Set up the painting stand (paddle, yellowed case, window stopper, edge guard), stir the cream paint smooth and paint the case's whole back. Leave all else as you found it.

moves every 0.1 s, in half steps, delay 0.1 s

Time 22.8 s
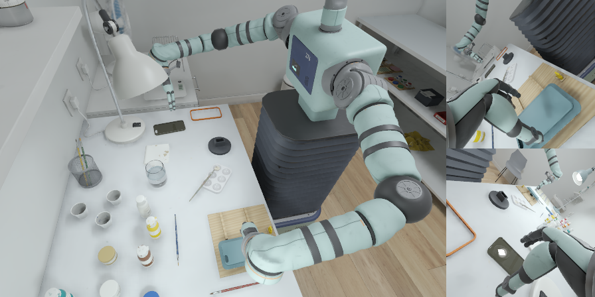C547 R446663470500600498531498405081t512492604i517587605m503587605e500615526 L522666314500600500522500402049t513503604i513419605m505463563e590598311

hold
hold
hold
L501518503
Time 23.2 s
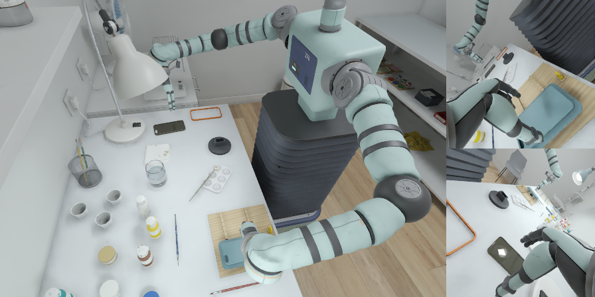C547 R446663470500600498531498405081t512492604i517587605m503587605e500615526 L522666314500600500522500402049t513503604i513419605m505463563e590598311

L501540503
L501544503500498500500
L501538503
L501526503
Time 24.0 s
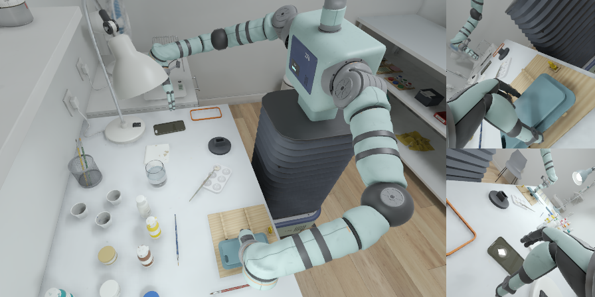C547 R446663470500600498531498405081t512492604i517587605m503587605e500615526 L522677314500600500523500403049t513503604i513418605m505463563e588606313

Lt500495500i500505500
Lt500495500i500505500
Lt500494500i500506500
Lt500494500i500506500
Lt500494500i500501500
Lt500494500
Lt500495501i500506501m500500499
Lt500492501i500510501m500500497
hold
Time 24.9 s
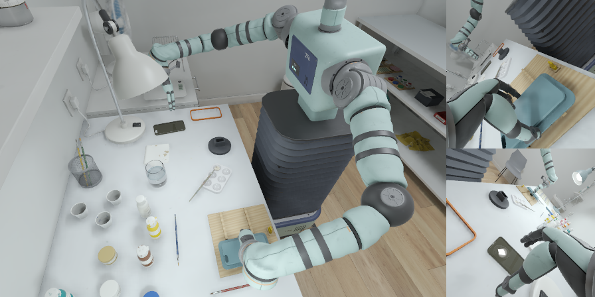C547 R446663470500600498531498405081t512492604i517587605m503587605e500615526 L522677314500600500523500403042t513497604i512422605m505463562e588606313

Lm500500497
Lm500500497
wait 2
Lm500500497
hold
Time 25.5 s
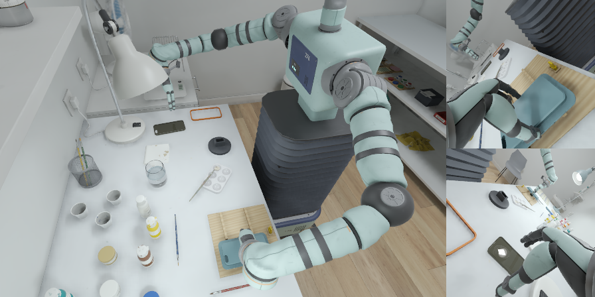C547 R446663470500600498531498405081t512492604i517587605m503587605e500615526 L522677314500600500523500403042t512498605i512422605m505463558e588606313

L502498501
hold
L502492501
L501484503
L501466507i501508500m500499499
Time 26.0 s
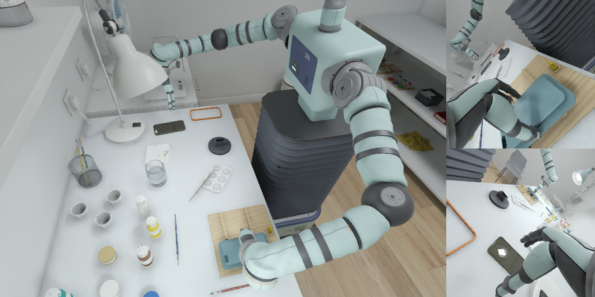C547 R446663470500600498531498405081t512492604i517587605m503587605e500615526 L522677314500600500523500403041t512497605i512424605m505463555e588606313

L499448517
L494436547
L489434580
L484454603
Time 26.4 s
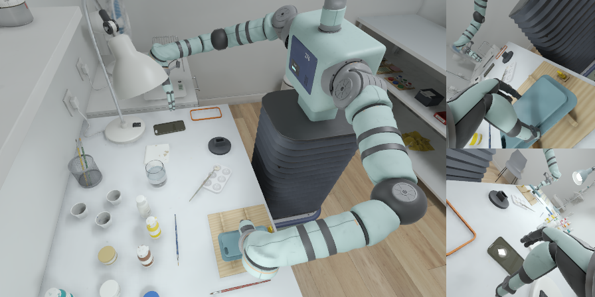C547 R446663470500600498531498405081t512492604i517587605m503587605e500615526 L521667319500600500523500403041t512497605i513425605m505462554e590599311

L481476615
L479490619e475514503
L479494621e464520505
L480496624
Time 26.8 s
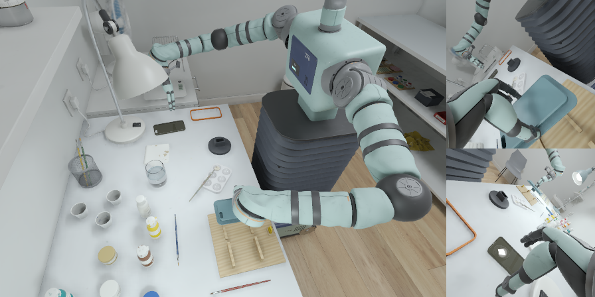C547 R446663470500600498531498405081t512492604i517587605m503587605e500615526 L517662343500600499522499403041t512497605i513425605m505462554e589597311

L479496625
L479496625
L480496624
L480496624502502501500
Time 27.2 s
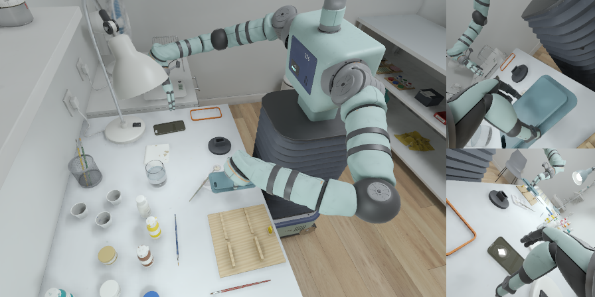C547 R446663470500600498531498405081t512492604i517587605m503587605e500615526 L512662370500600499523499403041t512497605i513425605m505462554e578604313

L480496624
L480496624
L480496624t502492500
L480498622
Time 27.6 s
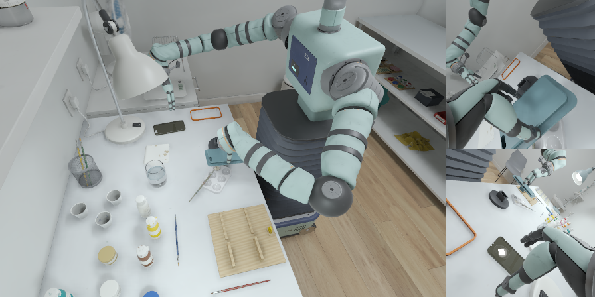C547 R446663470500600498531498405081t512492604i517587605m503587605e500615526 L507662397500600500522500402041t512497605i513425605m505462554e561613322

L480500617
L484512602
L489522580
L495516543
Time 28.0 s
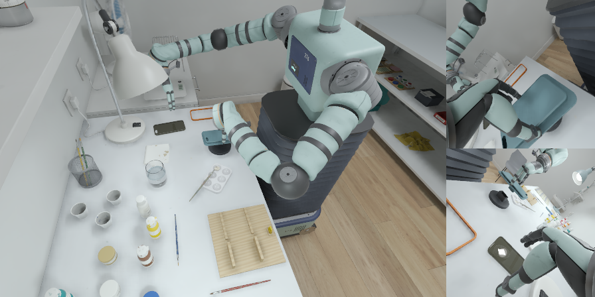C547 R446663470500600498531498405081t512492604i517587605m503587605e500615526 L503663421500600500522499402041t514497605i513424605m505462554e544620337

L499504513
hold
Lt499493500
hold
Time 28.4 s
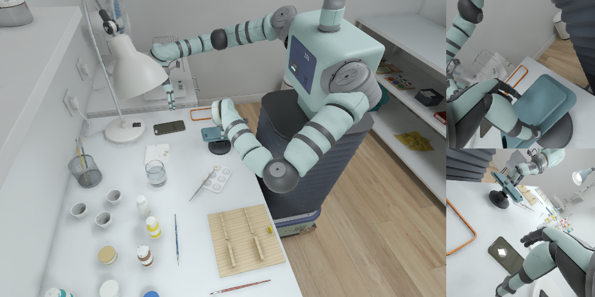C547 R446663470500600498531498405081t512492604i517587605m503587605e500615526 L502665427500600500522500402041t514497605i513424605m505462554e542623341

hold
L501498498
L502498496
hold
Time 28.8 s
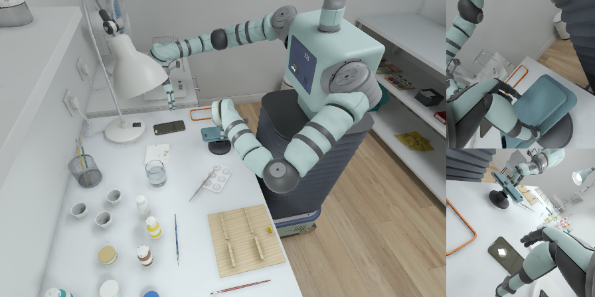C547 R446663470500600498531498405081t512492604i517587605m503587605e500615526 L502666427500600500522500402041t513497605i513425605m505462554e542623341

hold
hold
L502506501499500497500
L501514503500500496500
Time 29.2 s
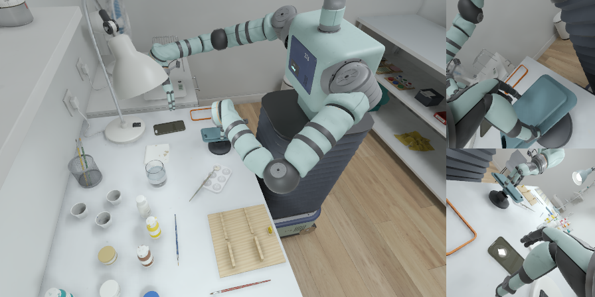C547 R446663470500600498531498405081t512492604i517587605m503587605e500615526 L502666427500600500522500402041t513497605i513425605m505462554e542623341

L500512500500500496500
L502508501
L503506499
L503506499
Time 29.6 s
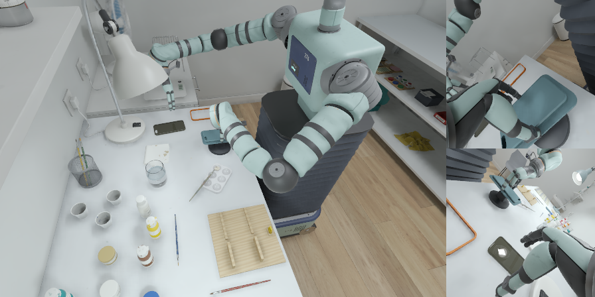C547 R446663470500600498531498405081t512492604i517587605m503587605e500615526 L502669427503600500522499402041t513497605i513425605m505462554e542624342

hold
hold
hold
L503506499
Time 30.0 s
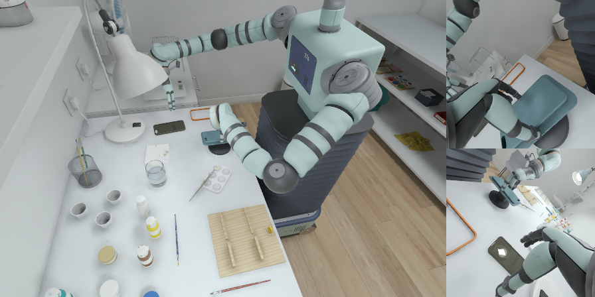C547 R446663470500600498531498405081t512492604i517587605m503587605e500615526 L502670427503600499522499402041t513497605i513425605m505462554e542624342

L503514499
L502518501
L502516501t501494500i500505500
L503508499t500498500i500502500
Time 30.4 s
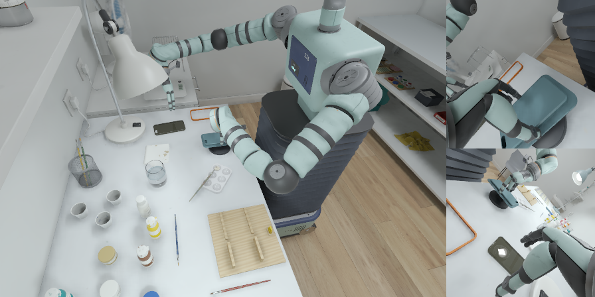C547 R446663470500600498531498405081t512492604i517587605m503587605e500615526 L501674427503600499522499402041t513497604i513425605m505462554e543626343

Lt500501500i500499500
Lt500501500i500499500
Lt500502500i500498500
Lt500503500i500498500
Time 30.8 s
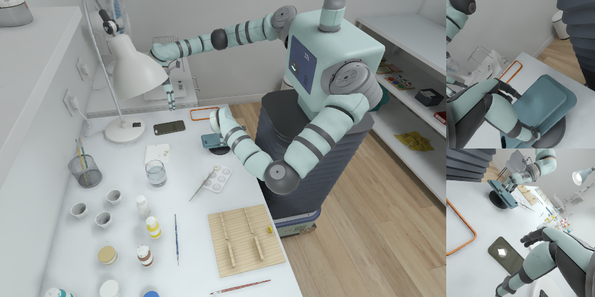C547 R446663470500600498531498405081t512492604i517587605m503587605e500615526 L502675427503600500522499402044t513499604i513423605m505462554e543627343

L502498501t500506500i500493500m500500501
Li500493500m500501504
Li500494500m500500505
Li500499500m500500505
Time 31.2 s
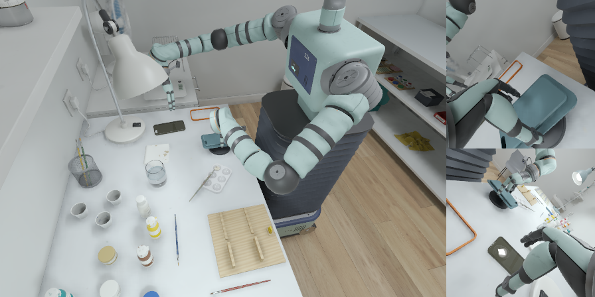C547 R446663470500600498531498405081t512492604i517587605m503587605e500615526 L502675427503600500522499402052t513505604i512416605m505463556e543627343

L503496499t500499500i500502500m500501504
L503486499m500501503
L502472501i500501500
L502452501m500500501
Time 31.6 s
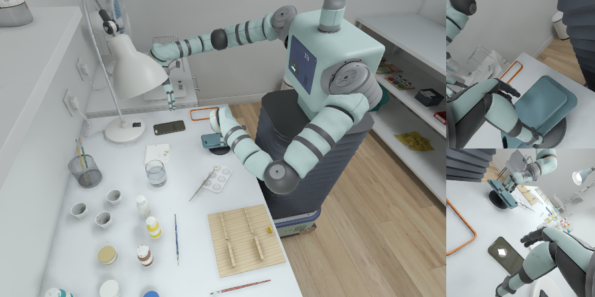C547 R446663470500600498531498405081t512492604i517587605m503587605e500615526 L502673427503600500522499402051t513504604i512417605m505464561e543626343

L501442498e490474494
L501460498
hold
hold
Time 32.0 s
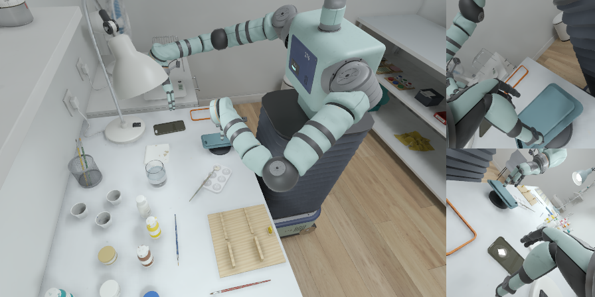C547 R446663470500600498531498405081t512492604i517587605m503587605e500614526 L501664427503600499522499402051t513504604i512417605m505464562e541622342

hold
R498524469 L519496454500478500500t500497500i500503500
R493550437 L536496407499456502500t500495501i500505501
R495558422 L544496388499450502500t500498500i500502500
R495554427 L544496386500448500500t500495500i500505500
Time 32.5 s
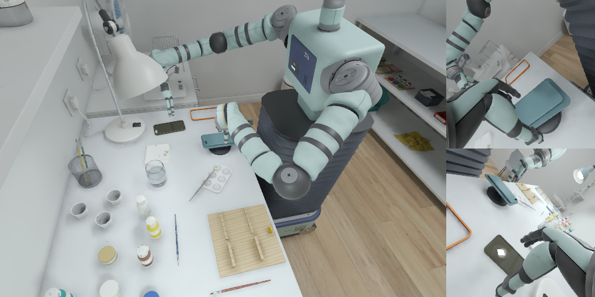C547 R445669464501600498531498405081t512492604i517587605m503587605e499617519 L505664417502600500538499407047t513502605i513420605m505463562e550620333

R498532456 L543498390500448500500i500503500e609474434
L541498394500450500500t500496500i500504500e609466445
L542496396497450501500t500496500i500504500e607452455
L542496396497450501500t500496500
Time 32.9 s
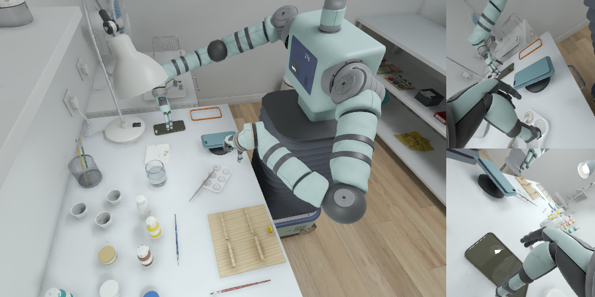C547 R444677454501600498531498405081t512492604i517587605m503587605e498619507 L514664392502600501571500429040t513497605i513424606m505463562e574614317

L541498394498450499500i500504500
L540498391498450499500t500495500i500504500
L540498391497450501500t500497500i500504500
L540498391497448501500t500495500i500506500
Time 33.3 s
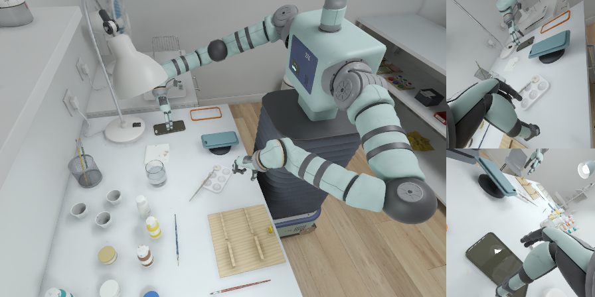C547 R444677454500600498531498405081t512492604i517587605m503587605e498619507 L523664368501600501592499461034t513493605i513429606m505463562e596597311

R501498503500498500500 L542496392497448501500t500492500
L542496392497448501500t500494500i500506500
L538498397497450501500t500492500i500505500
L537498405500454500500t500497500i500506500e450394527
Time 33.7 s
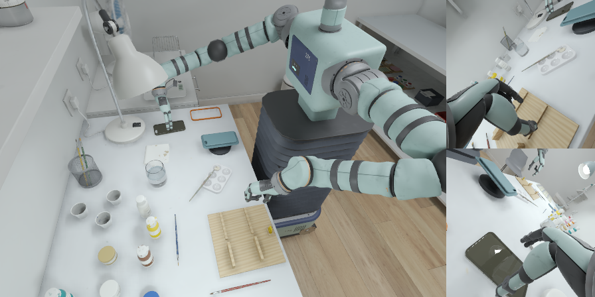C547 R444677454501600498532498405081t512492604i517587605m503587605e497619506 L532663344500600501600500500024t513486605i513435606m505463562e605574313

L526494437500470500500t500496500i500505500
R504496502
L505494493497496501500t500493499i501507499m500500498
R504496502 Lt500499500i500501500m500500501
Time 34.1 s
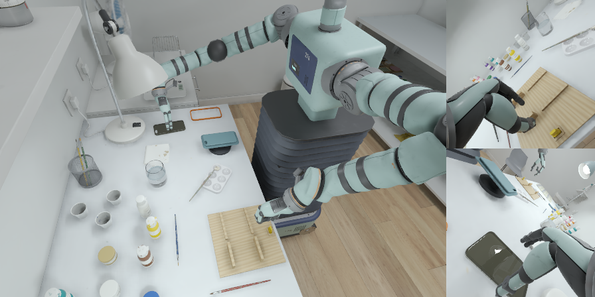C547 R444678454501600498532498405081t512492604i517587605m503587605e498618506 L537663330500600501598500522017t513481605i513441606m505463562e598559316

Lm500500501
hold
Lt500501500
L503496503
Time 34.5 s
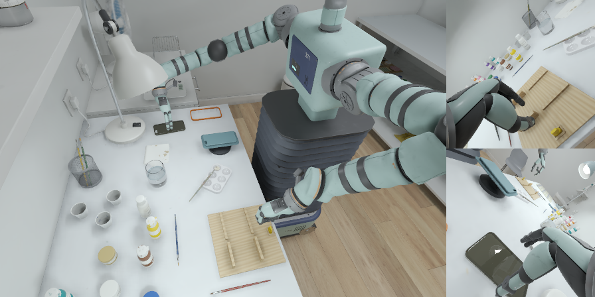C547 R444678454501600498532498405081t512492604i517587605m503587605e498619506 L537663330500600500597500522014t513480605i513442606m505464562e598559316

hold
hold
R501520503
R500542504500502500500
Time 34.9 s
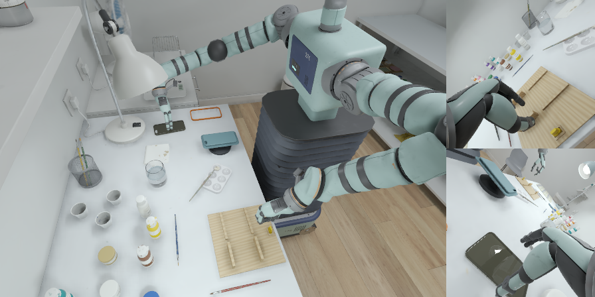C547 R444678454500600498532498405081t512492604i517587605m503587605e498619506 L537663330500600500597500522015t513480604i513442606m505464562e599559316

R501538503 L504496502
R502526501
R504512502
hold
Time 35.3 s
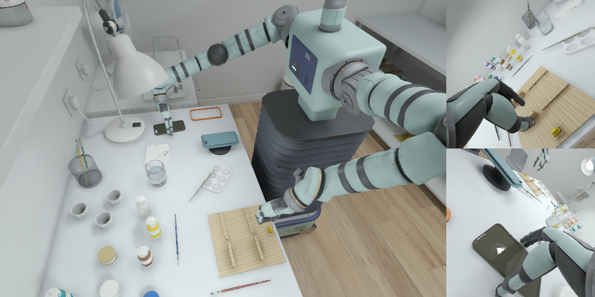C547 R443686454501600498531498405081t513492604i517587605m504587605e498620499 L537663330500600500597500522015t513480604i513442606m505464562e599559316

Rt500507501i500493501m500495500
hold
Ri500494500
Rt500506501i500496500m500494501
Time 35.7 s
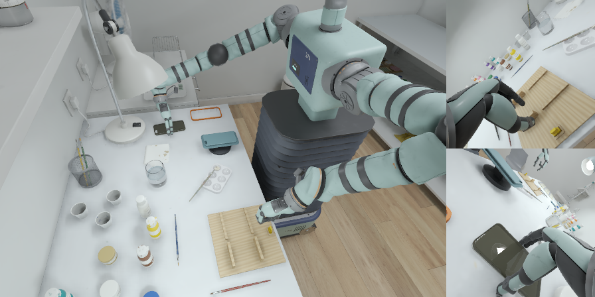C547 R443686454501600498531498405077t512494604i517581606m503585605e498619498 L537663330500600500597500522015t513480604i513442606m505464562e599559316

Ri500496500m500494501
Rt500506500i500495500
Ri500495500m500495500
Rt500503500i500499500m500495500
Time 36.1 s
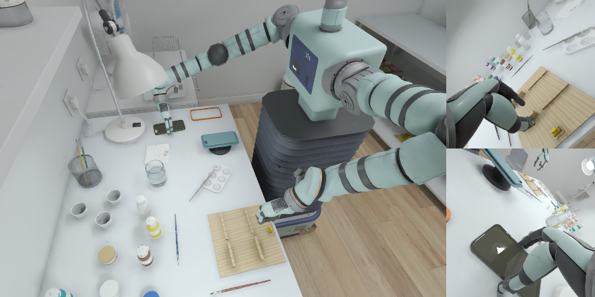C547 R443686454501600498531498405071t512496604i517577605m503583605e498619498 L537663330500600500597500522015t513480604i513442606m505464562e599559316

Rt500500501i500501500m500495500
Rm500494500
hold
Rm500495500
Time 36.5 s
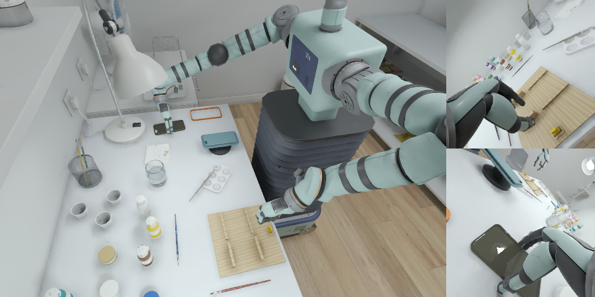C547 R443686454500600498531498405070t512496605i517577605m504578605e498619498 L537663330500600500597500522015t513480604i513442606m505464562e599559316

Rt500499500m500495501
Rm500495501
Rt500503500i500498500m500499500
Rt500506501i500496500m500498500
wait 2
R503480503m500497500
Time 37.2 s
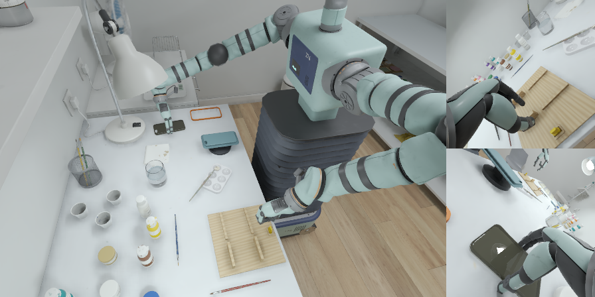C547 R443686454501600498531498405068t512496605i517576605m504577605e498619498 L537663330500600500597500522015t513480604i513442606m505464562e599559316

R506458502
R522438494
R544428483
R568428472e507496572
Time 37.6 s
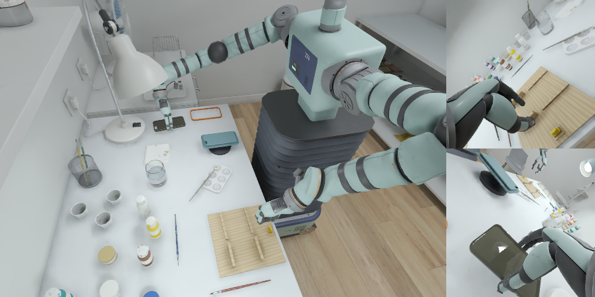C547 R445678453500600499531499405067t512497605i517576605m504576605e498620507 L537664330500600500597500522015t513480604i513442606m505464562e598559316

R584434463
R598454456499504497500
R605476450499506497500
R610490448498506499500
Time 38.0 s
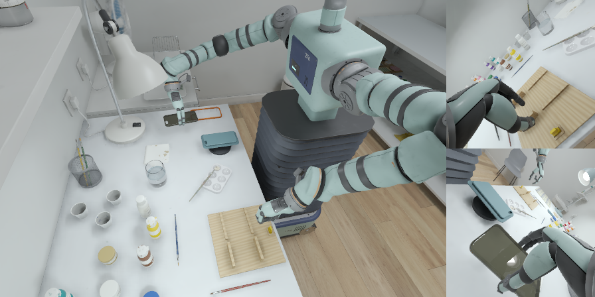C547 R462665445500600499529499404067t512497605i517576605m504576605e501620522 L537663330500600500597500522015t513480604i513442606m505464562e598559317

R612496449498508499500
R613498447499508497500
R608502447499506497500
R592514455498504499500
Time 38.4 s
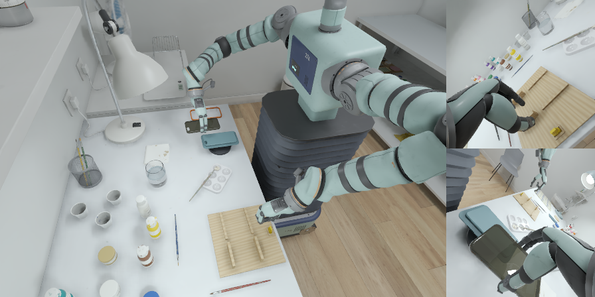C547 R486665433499600499524499403067t512497605i517576605m504576605e503623524 L537663330500600500597500522015t513480604i513442606m505464562e598559317

R572522467498504499500
R542514482
hold
hold
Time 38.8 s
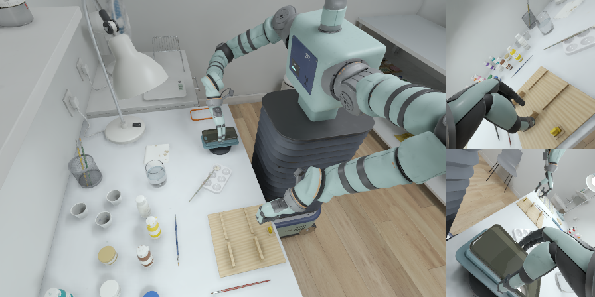C547 R502668425500600499521499402067t512497605i517576605m504576605e506628520 L537663330500600500597500522015t513480604i513442606m505464562e598559317

R501498503
R501500503
R500510504
R500520504
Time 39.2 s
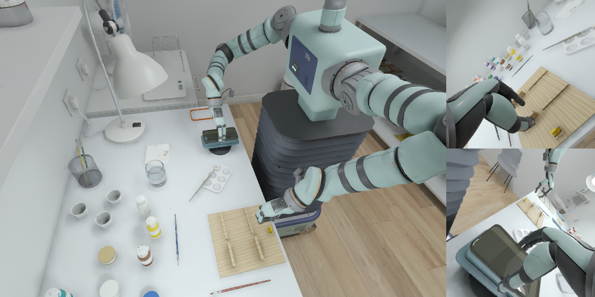C547 R502669426500600498521499402067t512497605i517576605m504576605e506629520 L537663330500600500597500522015t513480604i513442606m505464562e598559317

R500522504
R501520503e512516496
R501514503e510514496
R501510503
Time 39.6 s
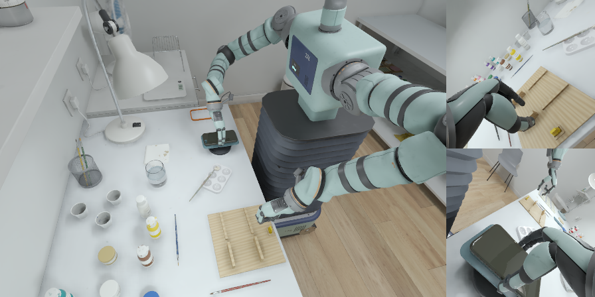C547 R501674426500600498521498402067t512497605i517576605m504576605e508631520 L537663330500600500597500522015t513480604i513442606m505464562e598559317

hold
R501502503
hold
hold
Rt500503500i500499500m500499500
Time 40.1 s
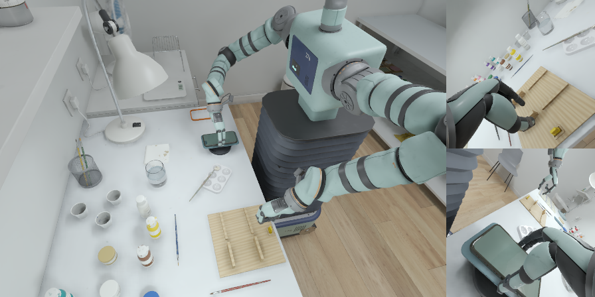C547 R502675426500600498521498402067t512496605i517576605m504576605e509632520 L537663330500600500597500522015t513480604i513442606m505464562e598559317

Rt500501500i500500501m500500501
Rt500499500i500501500m500501500
Rt500498500i500502500m500502500
Rt500498500i500503500m500503500
Rt500497499m500504500
Rt501494498i500510499m500510500
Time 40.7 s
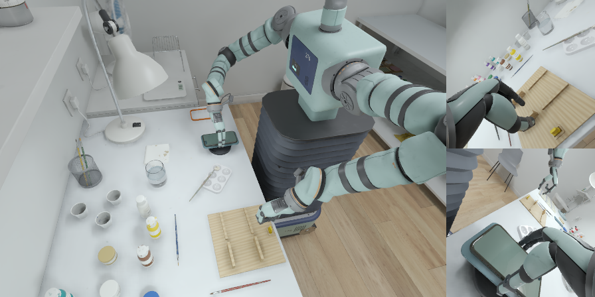C547 R502675426500600498521498402071t512495605i517579605m503578605e509632520 L537663330500600500597500522015t513480604i513442606m505464562e598559317

Rt501493498i500510499m500511500
Rt501493498i500507499m500507500
R501498503500500500500i500501500m500501500
R501490503t500502501i500498501
